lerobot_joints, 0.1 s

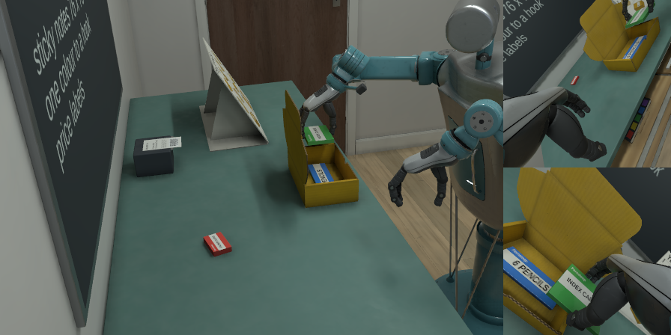R joints 102 31 -66 114 56 -103 72, 566 -106 931, 1 0 -100, 100 -2 1, 69, tips 15 4 124, 21 88 126, 4 88 125. L joints 131 92 -88 128 94 -76 19, 454 352 956, 0 0 -100, -94 34 0, 63, tips 15 -8 124, 21 -86 126, 4 -86 125. Torso joints 140. Base. Camera 903 1330 1582, -9 -89 -46, -99 13 -6
{"right_j1.pos": 102.2, "right_j2.pos": 30.7, "right_j3.pos": -66.3, "right_j4.pos": 113.6, "right_j5.pos": 55.9, "right_j6.pos": -103.1, "right_j7.pos": 72.1, "right_grip.pos": 72, "right_thumb_x.pos": 15.2, "right_thumb_y.pos": 4.4, "right_thumb_z.pos": 124.3, "right_index_x.pos": 21.2, "right_index_y.pos": 87.9, "right_index_z.pos": 125.6, "right_middle_x.pos": 4.1, "right_middle_y.pos": 88.2, "right_middle_z.pos": 125.4, "left_j1.pos": 131.0, "left_j2.pos": 91.7, "left_j3.pos": -87.5, "left_j4.pos": 127.8, "left_j5.pos": 94.4, "left_j6.pos": -75.5, "left_j7.pos": 18.5, "left_grip.pos": 66, "left_thumb_x.pos": 14.9, "left_thumb_y.pos": -7.7, "left_thumb_z.pos": 124.2, "left_index_x.pos": 21.1, "left_index_y.pos": -85.8, "left_index_z.pos": 125.7, "left_middle_x.pos": 4.1, "left_middle_y.pos": -86.3, "left_middle_z.pos": 125.4, "t1.pos": 139.5, "forward.pos": 0.0, "left.pos": 0.0, "turn_left.pos": 0.0}

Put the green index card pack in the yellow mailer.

{"right_j1.pos": 105.2, "right_j2.pos": 22.9, "right_j3.pos": -69.6, "right_j4.pos": 108.7, "right_j5.pos": 55.2, "right_j6.pos": -102.9, "right_j7.pos": 75.3, "right_grip.pos": 56, "right_thumb_x.pos": 16.0, "right_thumb_y.pos": 24.6, "right_thumb_z.pos": 123.3, "right_index_x.pos": 20.9, "right_index_y.pos": 76.3, "right_index_z.pos": 125.5, "right_middle_x.pos": 4.1, "right_middle_y.pos": 80.7, "right_middle_z.pos": 125.0, "left_j1.pos": 131.1, "left_j2.pos": 91.7, "left_j3.pos": -87.4, "left_j4.pos": 127.8, "left_j5.pos": 94.6, "left_j6.pos": -75.7, "left_j7.pos": 18.6, "left_grip.pos": 66, "left_thumb_x.pos": 14.7, "left_thumb_y.pos": -7.7, "left_thumb_z.pos": 124.3, "left_index_x.pos": 21.1, "left_index_y.pos": -86.5, "left_index_z.pos": 125.7, "left_middle_x.pos": 4.2, "left_middle_y.pos": -86.8, "left_middle_z.pos": 125.4, "t1.pos": 138.6, "forward.pos": 0.0, "left.pos": 0.1, "turn_left.pos": 0.0}
